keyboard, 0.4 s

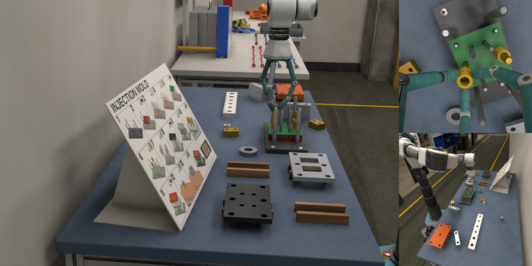R 234 421 1467, 0 100 0, 56 0 -83, 16, tips 0 -15 199, 13 7 198, -12 6 199. Base. Camera 532, 0 33 94, 100 -1 0

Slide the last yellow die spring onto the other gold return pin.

> f33 x15
